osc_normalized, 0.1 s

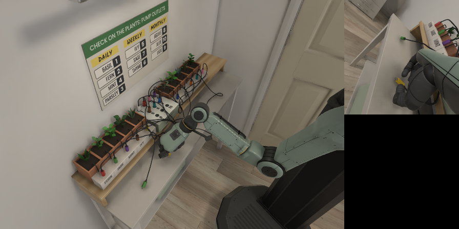R 407 -448 18, 1 -26 -97, 100 3 0, 12, tips 22 34 128, 23 79 131, 8 52 89, -13 48 80. Base. Camera 733 48 884, -39 -57 -72, -83 56 0

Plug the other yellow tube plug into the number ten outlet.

[0.009, -0.007, -0.012, 0.003, -0.001, -0.010, 0.78, 0.000, 0.000, 0.000, 0.000, 0.000, 0.000, 0.000, 0.000, 0.000, 0.000, 0.000, 0.000, 0.000, 0.000, 0.000]
